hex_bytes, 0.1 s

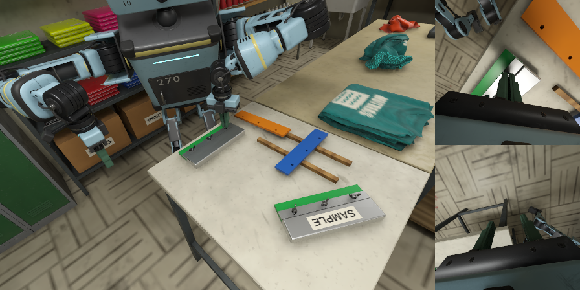R -394 444 475, 0 100 -1, -68 0 73, 55. L -25 522 704, 0 100 0, 93 0 -37, 2. Base. Camera 566, -7 67 74, 99 11 0

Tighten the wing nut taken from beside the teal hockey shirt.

80080080080080080080A8018008007FE7F3AD6FFF800800800
